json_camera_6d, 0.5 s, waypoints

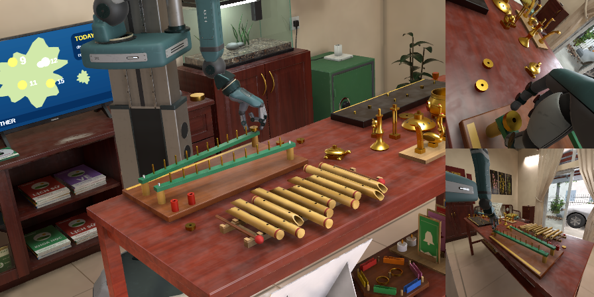R 103 -72 2062, 10 93 36, 94 3 -34, 19, tips 8 23 125, 23 69 126, 7 44 73. Base. Camera 1551, -10 -93 -36
{"arm": {"position": [0.103, -0.072, 2.062], "rotation": [0.323, -0.369, 0.872, 0.942, 0.032, -0.335], "gripper": 0.019, "thumb": [0.008, 0.023, 0.125], "index": [0.023, 0.069, 0.126], "middle": [0.007, 0.044, 0.073]}, "base": [0.000, 0.000, 0.000]}

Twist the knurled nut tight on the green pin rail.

{"arm": {"position": [0.103, -0.073, 2.061], "rotation": [0.322, -0.370, 0.871, 0.942, 0.032, -0.335], "gripper": 0.000, "thumb": [0.008, 0.041, 0.124], "index": [0.025, 0.050, 0.123], "middle": [0.007, 0.044, 0.073]}, "base": [0.000, 0.000, 0.000]}
